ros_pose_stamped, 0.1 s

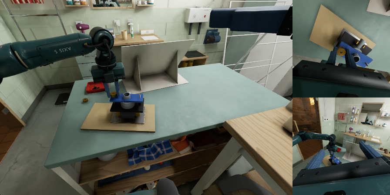R 361 -92 438, 63 78 -7, 75 -58 32, 110. L 497 203 135, 0 0 -100, 41 -91 0, 26. Base. Camera 114 12 437, 77 11 -62, 14 -99 0
right_pose: {position: {x: 0.3606, y: -0.0925, z: 0.4376}, orientation: {x: -0.599, y: -0.420, z: -0.655, w: 0.190}}
right_gripper: {position: 0.1100}
left_pose: {position: {x: 0.4965, y: 0.2032, z: 0.1353}, orientation: {x: 0.978, y: 0.210, z: 0.001, w: 0.002}}
left_gripper: {position: 0.0257}
base: {forward: 0.0000, left: 0.0000, turn_left: 0.000}

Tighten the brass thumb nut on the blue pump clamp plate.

right_pose: {position: {x: 0.3606, y: -0.0926, z: 0.4376}, orientation: {x: -0.599, y: -0.420, z: -0.655, w: 0.190}}
left_pose: {position: {x: 0.4968, y: 0.2030, z: 0.1354}, orientation: {x: 1.000, y: -0.024, z: 0.001, w: -0.002}}
left_gripper: {position: 0.0001}
